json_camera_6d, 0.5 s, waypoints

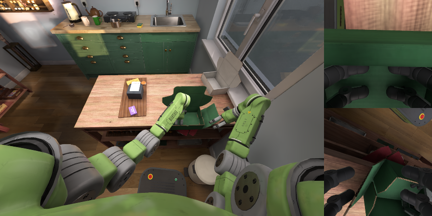R 348 95 701, -33 45 83, -83 29 -49, 61, tips 19 -38 139, 18 39 140, -18 39 140, -18 -42 142. L 119 97 837, 1 57 83, -3 -82 57, 22, tips 19 19 130, 18 -19 130, -18 -19 131, -18 19 131. Base. Camera 1522, 0 -57 -82
{"right": {"position": [0.348, 0.095, 0.701], "rotation": [0.456, 0.845, -0.280, -0.826, 0.286, -0.485], "gripper": 0.061, "thumb": [0.019, -0.038, 0.139], "index": [0.018, 0.039, 0.140], "middle": [-0.018, 0.039, 0.140], "ring": [-0.018, -0.042, 0.142]}, "left": {"position": [0.119, 0.097, 0.837], "rotation": [-1.000, 0.025, -0.008, -0.025, -0.825, 0.565], "gripper": 0.022, "thumb": [0.019, 0.019, 0.130], "index": [0.018, -0.019, 0.130], "middle": [-0.018, -0.019, 0.131], "ring": [-0.018, 0.019, 0.131]}, "base": [0.000, 0.000, 0.000]}

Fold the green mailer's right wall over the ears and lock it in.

{"right": {"position": [0.315, 0.087, 0.690], "rotation": [0.702, 0.709, -0.068, -0.656, 0.607, -0.449], "gripper": 0.066, "thumb": [0.019, -0.041, 0.142], "index": [0.018, 0.041, 0.143], "middle": [-0.018, 0.041, 0.143], "ring": [-0.018, -0.042, 0.146]}, "left": {"position": [0.116, 0.106, 0.846], "rotation": [-1.000, 0.019, -0.013, -0.023, -0.820, 0.571], "gripper": 0.029, "thumb": [0.018, 0.022, 0.134], "index": [0.018, -0.023, 0.134], "middle": [-0.018, -0.022, 0.133], "ring": [-0.018, 0.022, 0.134]}, "base": [0.000, 0.000, 0.001]}
